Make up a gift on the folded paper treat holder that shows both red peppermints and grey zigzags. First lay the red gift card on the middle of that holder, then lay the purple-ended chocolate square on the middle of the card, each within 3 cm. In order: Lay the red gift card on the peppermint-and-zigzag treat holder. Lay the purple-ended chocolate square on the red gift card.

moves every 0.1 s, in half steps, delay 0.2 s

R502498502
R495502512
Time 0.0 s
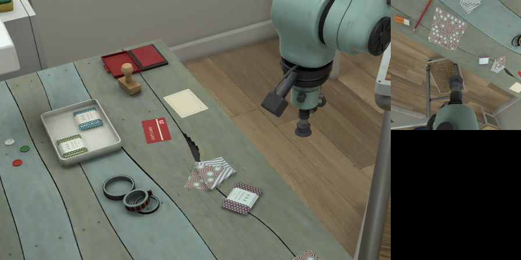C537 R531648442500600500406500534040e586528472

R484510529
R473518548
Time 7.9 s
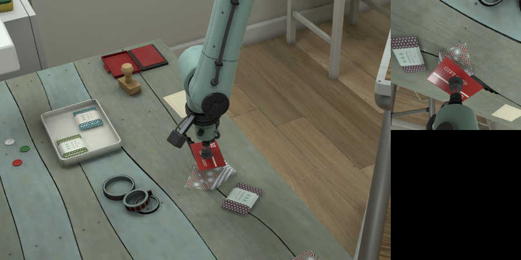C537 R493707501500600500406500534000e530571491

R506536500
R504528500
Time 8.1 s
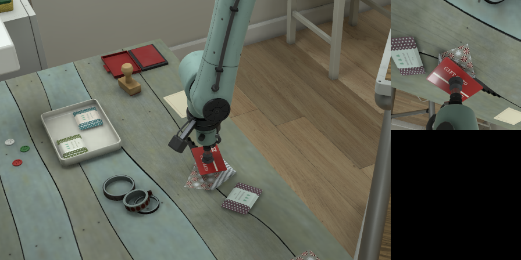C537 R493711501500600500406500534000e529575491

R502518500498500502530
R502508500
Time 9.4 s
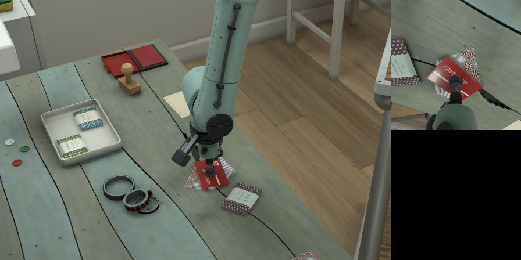C537 R494717500500600500406500534040e527579490

R536452456
R547472441
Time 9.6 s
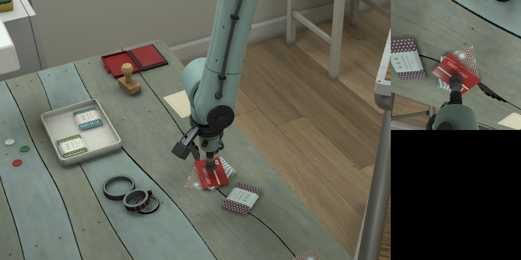C537 R495711499500600500406500534040e529574490

R547490441
R541500450
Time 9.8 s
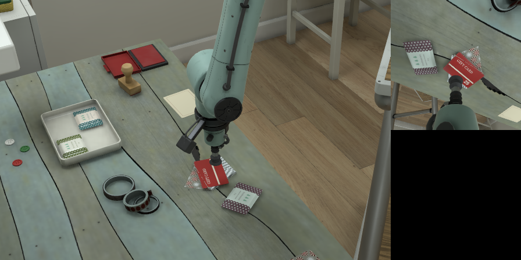C537 R498706494500600500406500534040e533569486

R534502460
R526500471
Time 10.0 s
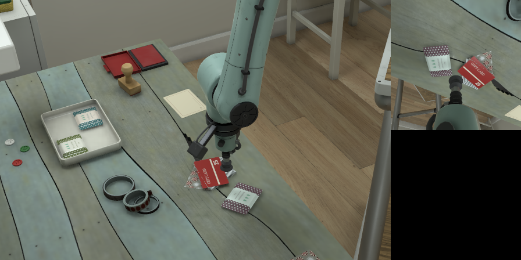C537 R503705488500600500406500534040e536567480

R513498485
hold
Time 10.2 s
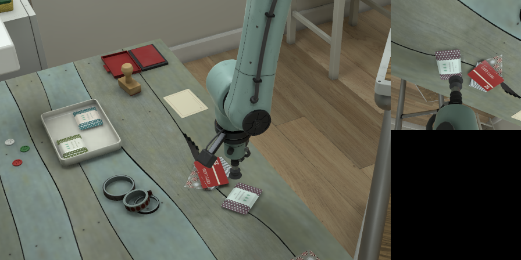C537 R507705483500600500406500534040e538567476

R502498502
hold
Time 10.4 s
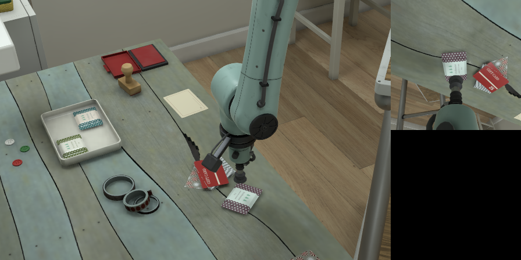C537 R508705481500600500406500534040e538567474

R502502500
R504518500
R504536500
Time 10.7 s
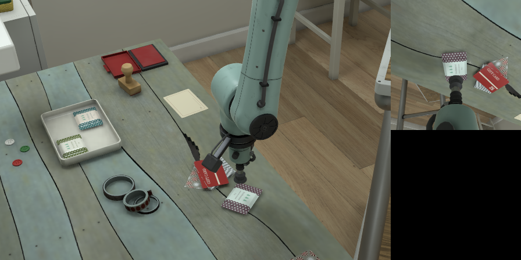C537 R509705481500600500406500534040e538567474

R502542500
R502538502
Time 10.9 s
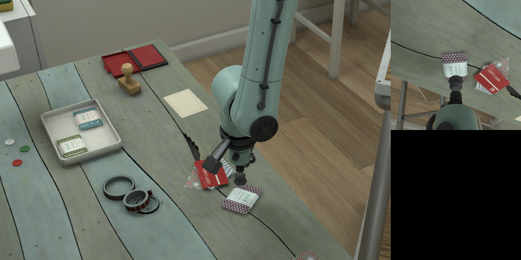C537 R509707481500600500406500534040e537568474

R502530502
R502520500
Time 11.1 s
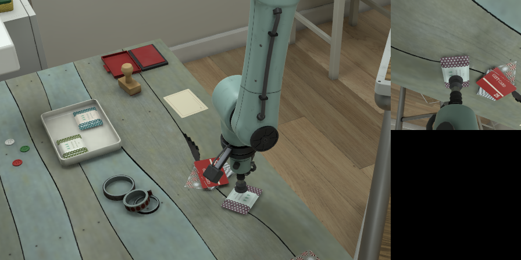C537 R509712481500600500406500534040e535573473

R502508500
hold
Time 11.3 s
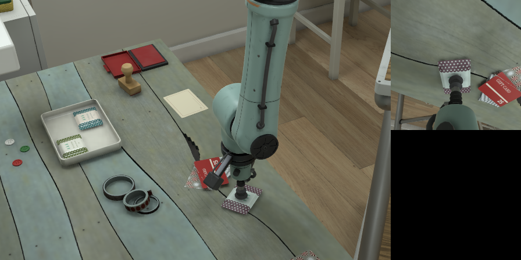C537 R509716481500600500406500534040e534576473

R502498502500500500460
R502500502
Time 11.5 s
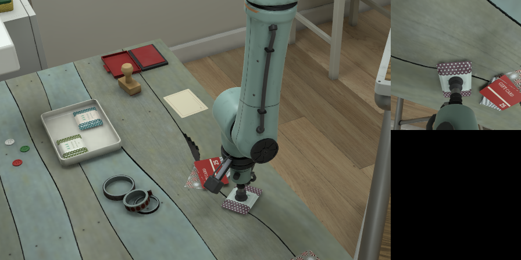C537 R509717481500600500406500534040e533577472

hold
hold
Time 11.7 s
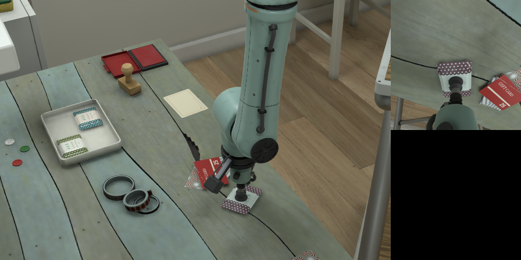C537 R509717481500600500406500534040e533577472

hold
hold
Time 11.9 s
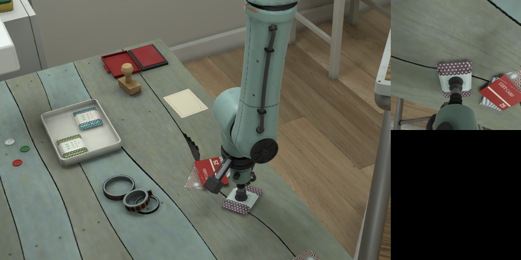C537 R509717481500600500406500534000e533577472

hold
hold
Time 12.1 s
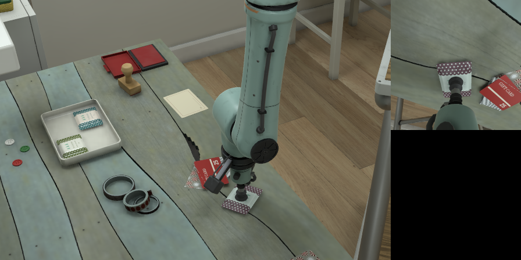C537 R509717481500600500406500534000e533578472

R502480500
R500460502
R493444512
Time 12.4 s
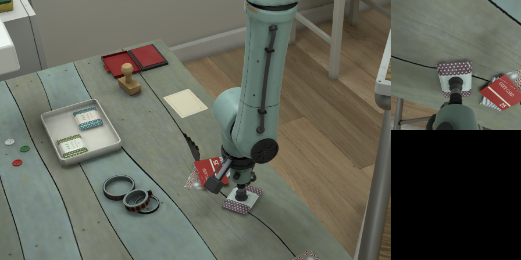C537 R509717481500600500406500534000e533578472

R483438527
R468452546
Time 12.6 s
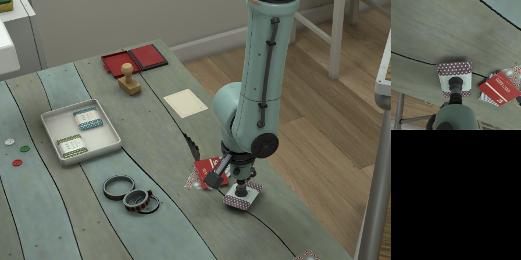C537 R509713481500600500406500534000e535574473

R455472560
R455492562
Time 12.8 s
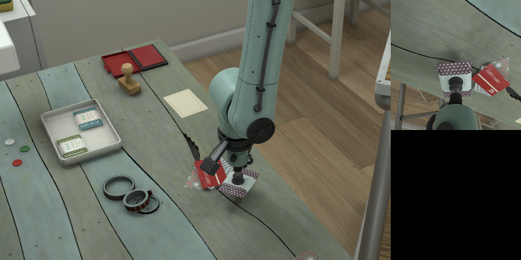C537 R507707484500600500406500534000e537568476

R461502556
R470506544
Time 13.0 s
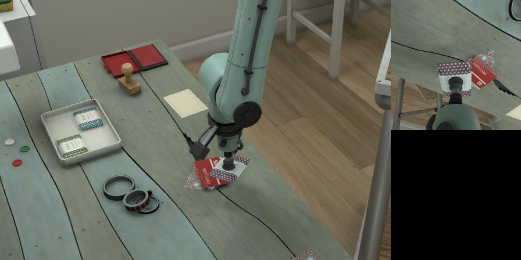C537 R502704490500600500406500534000e535567483

R478504529500500502500
R489502515
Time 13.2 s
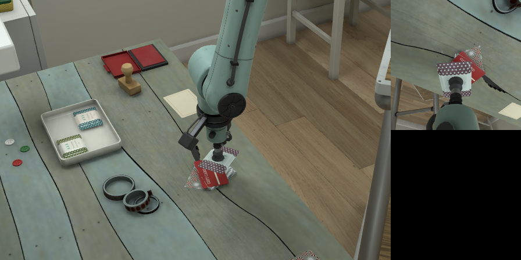C537 R497704496500600500406500534000e533568488

hold
R502498502
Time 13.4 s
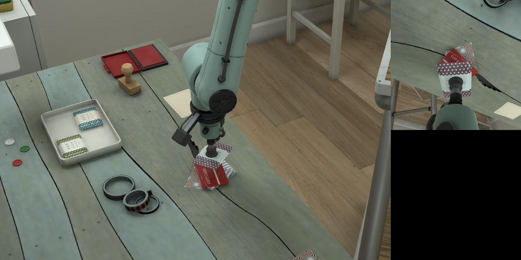C537 R495705500500600500406500534000e532569491

hold
R502500502
